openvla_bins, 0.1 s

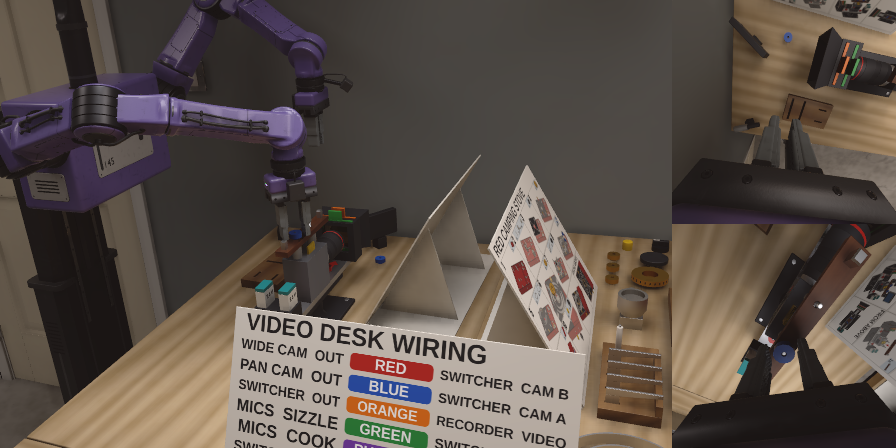R -83 13 1399, 7 93 37, 93 -19 31, 36. L -49 -204 1676, 8 92 37, -37 37 -85, 15. Base. Camera 755, -8 -92 -37

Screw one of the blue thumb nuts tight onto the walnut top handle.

128 128 128 132 169 144 0 128 128 128 128 128 128 40 128 128 128
